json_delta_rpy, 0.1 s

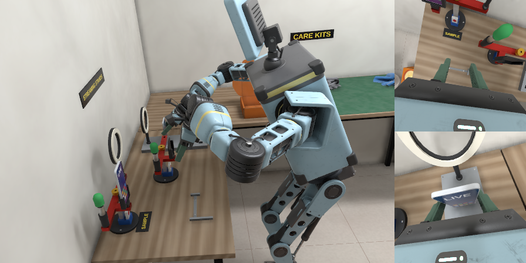R 601 -312 896, 71 0 -70, 0 -100 0, 72. L 474 226 1066, 45 0 -89, 0 -100 0, 46. Base. Camera 342 1261 1703, 5 -88 -47, -100 -1 -9

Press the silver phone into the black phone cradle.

{"right": {"position": {"x": 0.0, "y": 0.0, "z": 11.0}, "grip": 0.56}}
